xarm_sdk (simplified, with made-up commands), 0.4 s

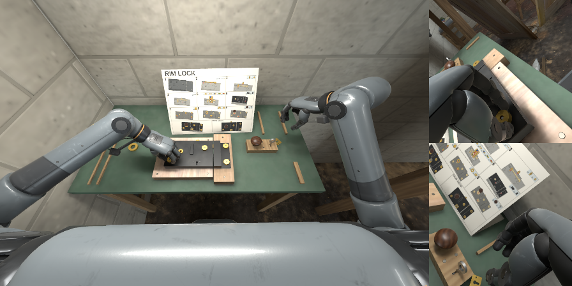R 481 -293 1039, 0 0 -100, 90 44 0, 28, tips 17 25 124, 26 69 125, 6 70 124, -13 41 67. L 387 181 930, -2 -4 -100, 17 98 -4, 17, tips 17 -30 124, 25 -63 125, 6 -64 124, -13 -40 66. Base. Camera 120 -1 1454, 55 -1 -84, -1 -100 0
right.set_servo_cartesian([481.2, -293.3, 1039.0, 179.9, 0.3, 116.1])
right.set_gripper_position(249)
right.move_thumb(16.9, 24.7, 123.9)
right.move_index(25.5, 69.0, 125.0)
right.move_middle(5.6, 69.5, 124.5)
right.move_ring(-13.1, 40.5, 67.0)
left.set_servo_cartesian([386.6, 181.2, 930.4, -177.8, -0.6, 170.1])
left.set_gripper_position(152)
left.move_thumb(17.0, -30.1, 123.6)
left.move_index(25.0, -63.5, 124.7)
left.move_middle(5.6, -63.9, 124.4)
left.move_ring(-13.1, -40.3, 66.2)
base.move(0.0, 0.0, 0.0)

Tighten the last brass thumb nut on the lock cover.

right.set_servo_cartesian([481.2, -293.4, 1039.0, 179.9, 0.3, 116.1])
right.move_thumb(16.8, 24.8, 124.0)
right.move_index(25.6, 68.9, 125.0)
right.move_middle(5.6, 69.7, 124.5)
right.move_ring(-13.4, 40.5, 67.1)
left.set_servo_cartesian([386.4, 180.8, 930.6, -177.8, -0.6, 167.7])
left.set_gripper_position(4)
left.move_thumb(23.0, -72.1, 101.6)
left.move_index(22.9, -41.4, 116.1)
left.move_middle(5.6, -43.9, 114.4)
left.move_ring(-13.2, -40.3, 60.9)
base.move(-0.1, 0.0, 0.0)
